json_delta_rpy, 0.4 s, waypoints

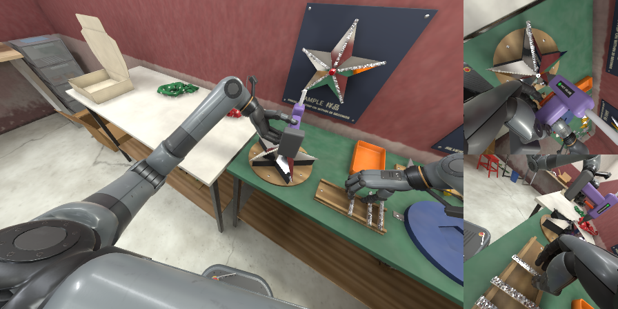R 450 -335 870, -2 0 -100, 30 95 0, 19, tips 16 29 124, 25 65 125, 6 65 124, -14 65 121. L 552 -75 1029, -16 -99 3, -8 4 100, 38, tips 17 -23 124, 27 -87 125, 6 -67 125, -14 -67 121. Base. Camera 127 18 1344, 65 15 -75, 23 -97 0

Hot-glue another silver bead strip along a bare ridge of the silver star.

{"right": {"position": {"x": -0.2, "y": -0.2, "z": -10.5}, "rotation": {"roll": 0.0, "pitch": 0.0, "yaw": 0.3}, "thumb": {"thumb_x": 0.1, "thumb_y": 0.5, "thumb_z": 0.0}, "index": {"index_x": -0.5, "index_y": 0.1, "index_z": 0.0}, "middle": {"middle_x": 0.0, "middle_y": 0.3, "middle_z": 0.8}, "ring": {"ring_x": -0.3, "ring_y": -0.4, "ring_z": 0.1}}, "left": {"position": {"x": -0.6, "y": -0.3, "z": 1.0}, "rotation": {"roll": -0.3, "pitch": 0.3, "yaw": 0.1}, "grip": 0.23, "thumb": {"thumb_x": 0.9, "thumb_y": -14.0, "thumb_z": -3.0}, "index": {"index_x": 1.9, "index_y": 7.7, "index_z": 0.2}, "middle": {"middle_x": 0.0, "middle_y": 12.7, "middle_z": -4.9}, "ring": {"ring_x": 0.0, "ring_y": -1.0, "ring_z": 0.0}}}
